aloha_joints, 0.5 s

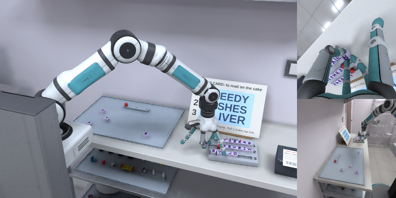R joints 54 49 81 0 50 -49, 430 -509 61, 0 0 -100, 100 -9 0, 18, tips 0 -17 146, 95 -31 143, 9 14 146, -10 14 146, -91 -30 145. Torso joints 750. Base. Camera -716 -707 860, 83 34 -45, 37 -93 -2
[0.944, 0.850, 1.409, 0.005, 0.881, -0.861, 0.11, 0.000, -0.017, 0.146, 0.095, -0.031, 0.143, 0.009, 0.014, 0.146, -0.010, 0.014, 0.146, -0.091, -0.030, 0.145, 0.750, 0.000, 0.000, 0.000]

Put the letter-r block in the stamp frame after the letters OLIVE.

[0.952, 0.888, 1.390, -0.006, 0.863, -1.067, 0.02, 0.000, -0.008, 0.141, 0.100, -0.032, 0.140, 0.007, 0.005, 0.142, -0.007, 0.004, 0.141, -0.090, -0.030, 0.144, 0.750, 0.000, 0.000, 0.000]
